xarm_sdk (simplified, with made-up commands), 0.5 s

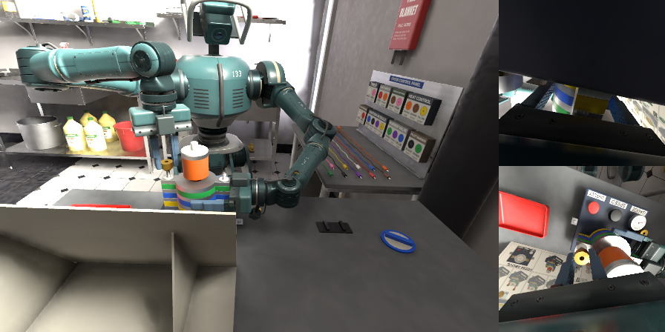R 457 -189 1013, 0 0 -100, -22 98 0, 26. L 479 -121 936, -30 -95 -4, 95 -30 -1, 94. Base. Camera 968 -172 1253, -84 30 -45, 31 95 5
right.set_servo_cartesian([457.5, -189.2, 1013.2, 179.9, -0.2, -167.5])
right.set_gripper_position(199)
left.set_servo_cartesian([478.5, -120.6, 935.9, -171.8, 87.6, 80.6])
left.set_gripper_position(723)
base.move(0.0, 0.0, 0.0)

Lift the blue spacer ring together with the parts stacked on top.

right.set_servo_cartesian([391.8, -219.3, 976.1, 180.3, -0.4, -160.6])
right.set_gripper_position(0)
left.set_servo_cartesian([480.3, -124.1, 941.8, -172.5, 87.6, 80.0])
left.set_gripper_position(648)
base.move(-0.1, 0.1, 0.0)
